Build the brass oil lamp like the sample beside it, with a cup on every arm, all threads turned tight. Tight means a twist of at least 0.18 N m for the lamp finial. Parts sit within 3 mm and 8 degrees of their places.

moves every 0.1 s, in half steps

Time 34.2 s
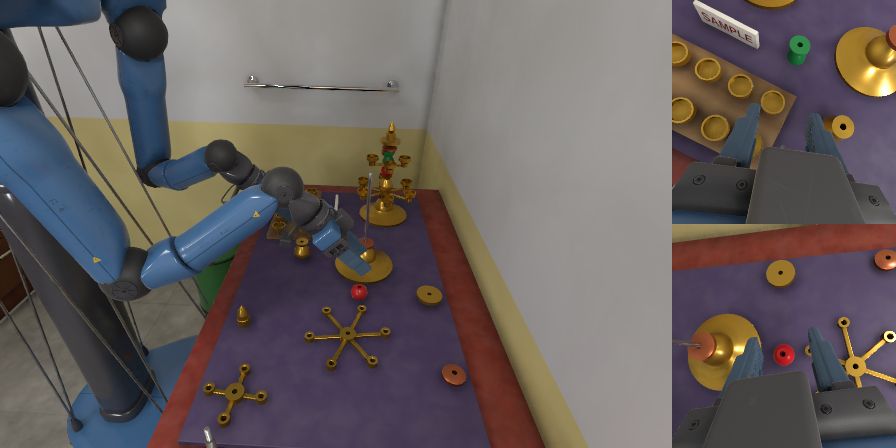C533 R518619400567574504507500400052e409610378 L474625459565574518526500403052e375610491

B487469537
B485462546
B484459550
B484459549
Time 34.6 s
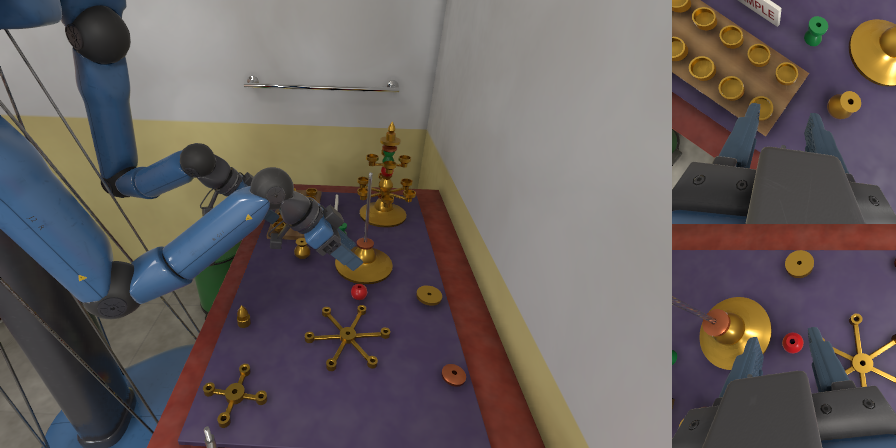C533 R512618403566574514521500402052e408610368 L461625456562574527539501408052e360610476

B486463545
B489470538
B492479527
B496490514
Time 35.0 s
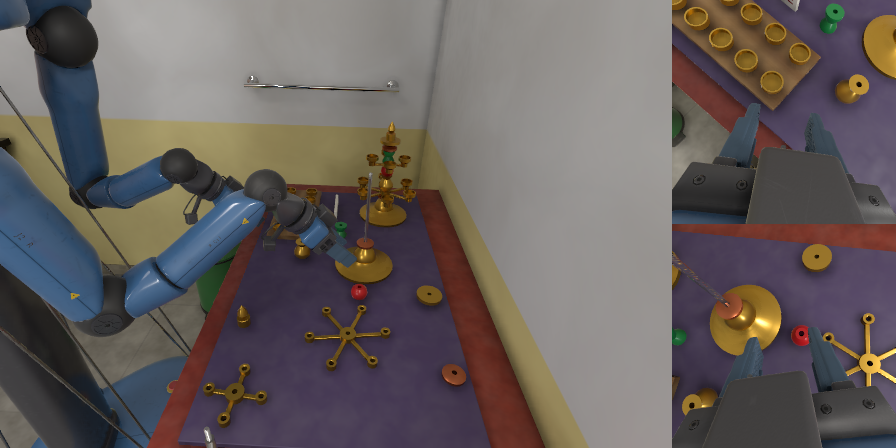C533 R509618406564574521531500405052e409610359 L452625453559574533549501413052e349610461

hold
hold
hold
hold
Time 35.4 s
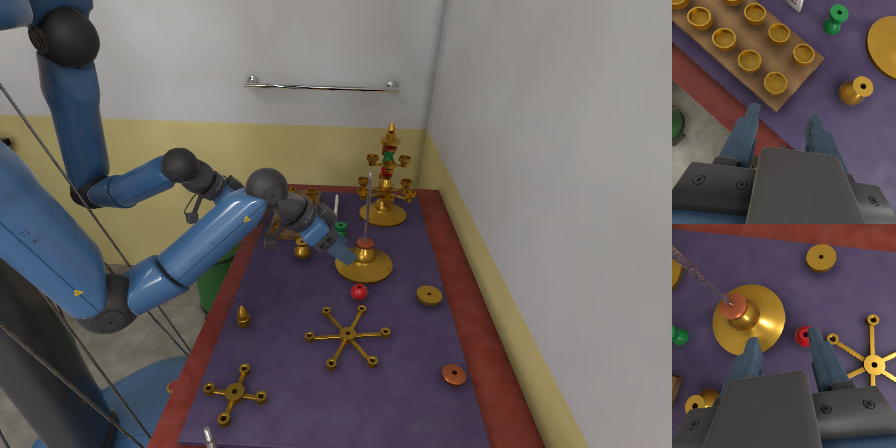C533 R509618407564574521531500405052e409610359 L453625455558574533549500413052e348610460

hold
hold
hold
hold
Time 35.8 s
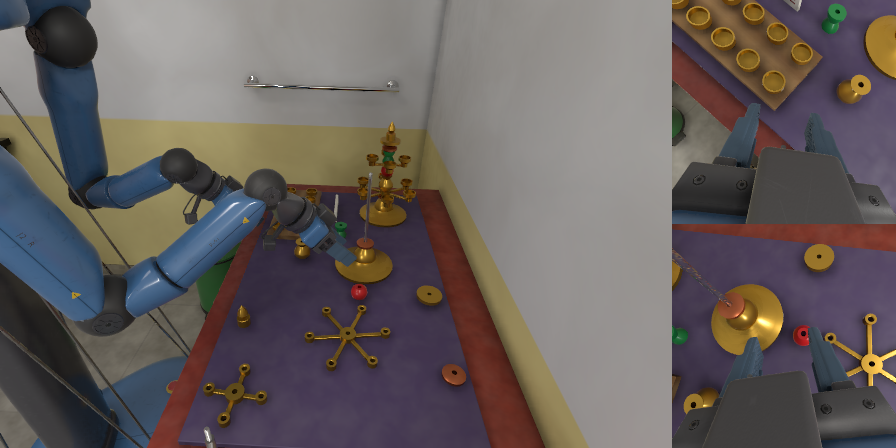C533 R509618406564574521531500405052e409610359 L452625454559574533549501413052e348610460

hold
R500500497500500500492 L501500504500500500497
R499506476500504500500 L504500521500496500500
R499516453500510500500 L508502542500490500500
